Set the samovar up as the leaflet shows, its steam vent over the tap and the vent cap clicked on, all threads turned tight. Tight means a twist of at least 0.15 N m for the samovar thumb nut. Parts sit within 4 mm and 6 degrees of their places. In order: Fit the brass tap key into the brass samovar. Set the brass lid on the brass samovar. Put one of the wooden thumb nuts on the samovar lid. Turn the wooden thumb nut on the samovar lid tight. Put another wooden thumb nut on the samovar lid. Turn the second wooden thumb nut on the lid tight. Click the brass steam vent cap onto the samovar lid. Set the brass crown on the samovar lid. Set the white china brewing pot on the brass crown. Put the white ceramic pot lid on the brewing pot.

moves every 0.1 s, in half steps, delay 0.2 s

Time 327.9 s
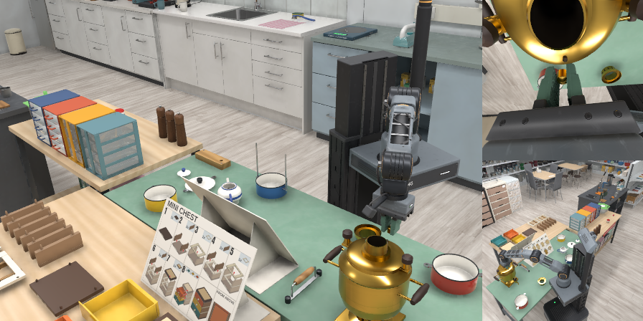C527 R585698529500600500425500567015e613637607

R494514501
R490526503
R492530501
R496524499
R499522502
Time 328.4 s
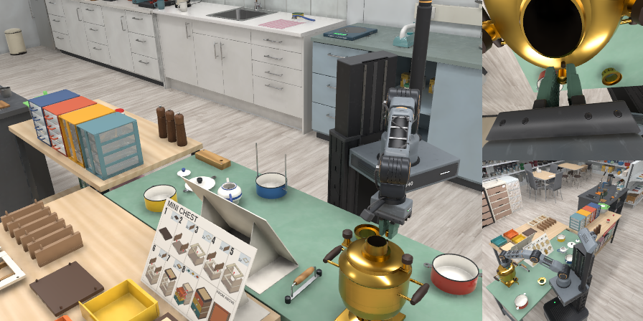C527 R584703529500600500426500567015e613639607

R499520502
R500516500
R500512500
R500514500
R500516500
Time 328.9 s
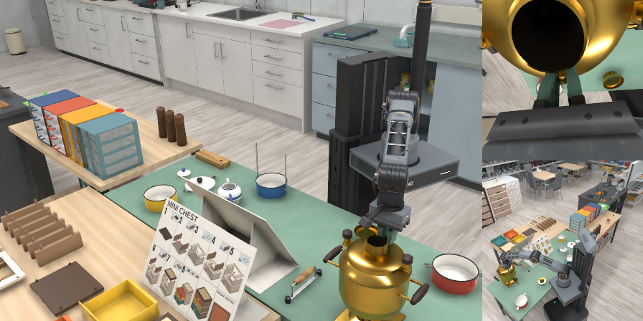C527 R584707529500600500426500567015e612640606

R500516500
hold
R500510500
R500506500
R500504500
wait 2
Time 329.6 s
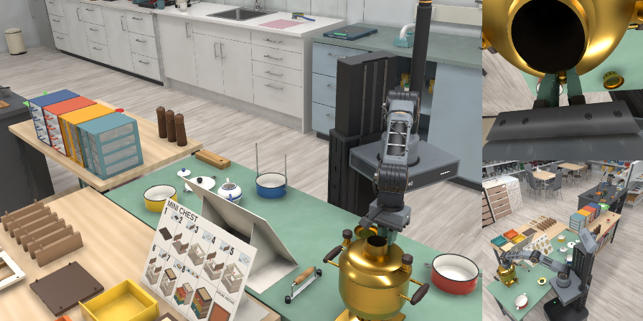C527 R584707529500600500426500567015e612640606

R500502500
R500500500
R500498500
R500496500
R500494500
hold
hold
R500494500500498500511
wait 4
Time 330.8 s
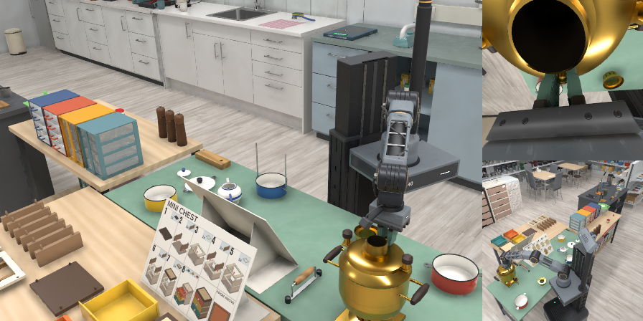C527 R584707529500600500425500566015e612640606

hold
hold
hold
hold
R499484502
R499462502
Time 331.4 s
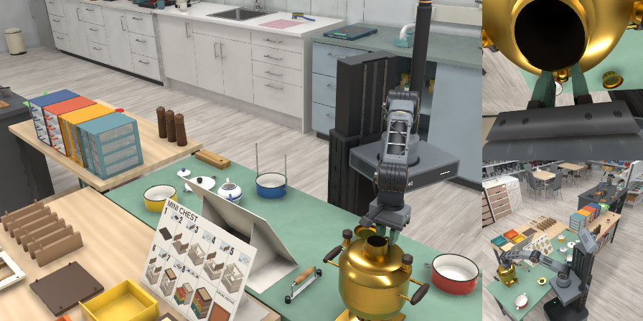C527 R584706529500600500425500566026e612640606

R500444500
R500434500
R500428500
R500430500
R500456500
